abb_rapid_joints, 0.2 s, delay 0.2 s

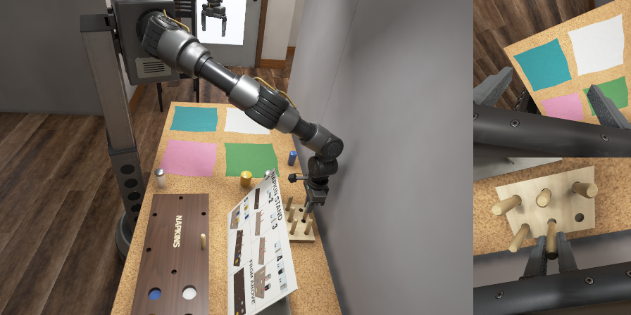R joints 66 53 -103 43 -57 13 104, 479 -639 105, 0 0 -100, 32 95 0, 15. L joints 128 43 -119 129 -72 20 -152, 420 290 447, 0 0 -100, 57 -82 0, 110. Torso joints 931. Base. Camera -81 -1175 934, 32 69 -65, 92 -37 6
T_ROB_R: MoveAbsJ [65.8,53.4,-103.4,42.8,-56.5,12.8,103.9], vmax, fine, tool0;
T_ROB_R: g_MoveTo 14.9;
T_ROB_L: MoveAbsJ [128.1,42.7,-119.1,129.3,-71.6,20.0,-152.2], vmax, fine, tool0;
T_ROB_L: g_MoveTo 110.0;
Set_torso [931.2];
Set_base [0.0,0.0,0.0];

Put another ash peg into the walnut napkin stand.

T_ROB_R: MoveAbsJ [73.1,57.5,-102.0,60.8,-62.9,4.5,114.0], vmax, fine, tool0;
T_ROB_R: g_MoveTo 0.0;
T_ROB_L: MoveAbsJ [128.3,42.8,-119.1,129.2,-71.7,20.2,-152.4], vmax, fine, tool0;
Set_torso [930.0];
